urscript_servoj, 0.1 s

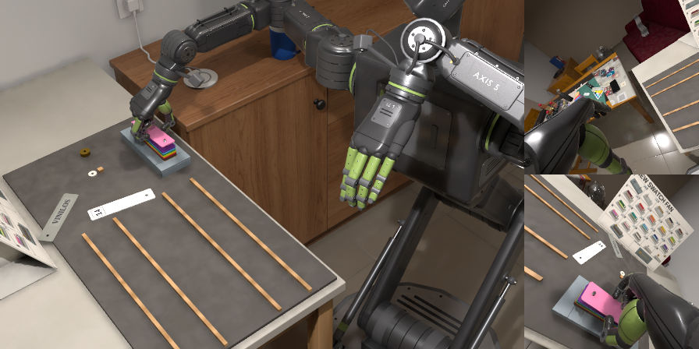R joints 96 120 -96 112 82 -54 5, 291 -575 904, -2 -2 -100, 98 -20 -1, 19, tips 16 23 107, 17 69 108, 6 45 63, -10 43 56, -22 42 50. L joints 131 36 -79 115 99 -101 80, 364 91 1191, 0 0 -100, -100 0 0, 96, tips 15 12 123, 21 -106 124, 4 -106 125, -13 -107 122, -28 -104 102. Torso joints 361. Base. Camera 1082 577 1945, -53 -54 -65, -67 74 -6
servoj([1.6817, 2.0891, -1.6834, 1.9562, 1.4312, -0.9468, 0.0905]) # right
rq_move(205) # right
set_thumb([0.016, 0.023, 0.107]) # right
set_index([0.017, 0.069, 0.108]) # right
set_middle([0.006, 0.045, 0.063]) # right
set_ring([-0.010, 0.043, 0.056]) # right
set_little([-0.022, 0.042, 0.050]) # right
servoj([2.2832, 0.6197, -1.3720, 2.0011, 1.7223, -1.7637, 1.4027]) # left
rq_move(0) # left
set_thumb([0.015, 0.012, 0.123]) # left
set_index([0.021, -0.106, 0.124]) # left
set_middle([0.004, -0.106, 0.125]) # left
set_ring([-0.013, -0.107, 0.122]) # left
set_little([-0.028, -0.104, 0.102]) # left
set_torso([0.361])
set_base([0.000, 0.000, 0.0000])

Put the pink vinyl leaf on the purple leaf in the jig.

servoj([1.6807, 2.0883, -1.6888, 1.9563, 1.4277, -0.9409, 0.0913]) # right
rq_move(244) # right
set_thumb([0.017, 0.025, 0.105]) # right
set_index([0.018, 0.063, 0.106]) # right
set_little([-0.021, 0.041, 0.051]) # right
set_base([0.000, 0.000, 0.0001])
